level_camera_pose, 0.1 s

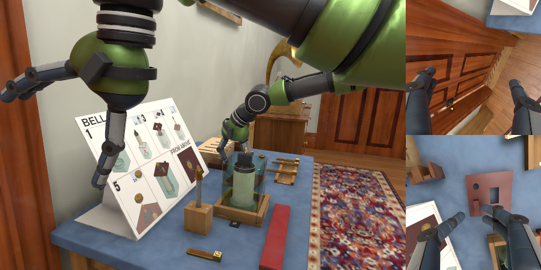R 105 312 808, 0 100 7, 86 4 -52, 30, tips 0 -24 146, 12 23 147, -12 23 147. L -178 87 317, -69 71 16, 69 71 -16, 126, tips 0 75 145, 12 -74 147, -12 -74 147. Base. Camera 378, 0 26 97, 100 -1 0
R526578452500600507586504448030t500500500i500500500m500500500 L456522329431571516569571484126t500500500i500500500m500500500 B500500500

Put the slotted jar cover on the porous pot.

R526580452503600506586500448030
